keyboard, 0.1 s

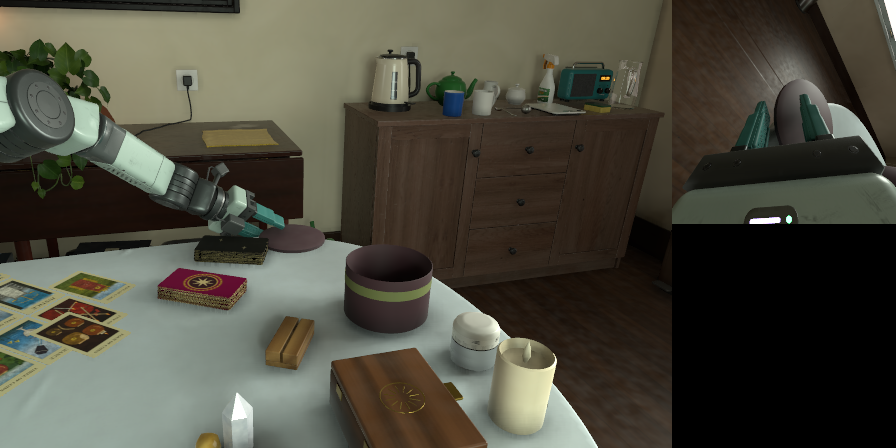R -123 438 1050, 74 53 41, 64 -73 -22, 42. Camera 446, 1 37 93, 100 -3 0

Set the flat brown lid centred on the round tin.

> x40
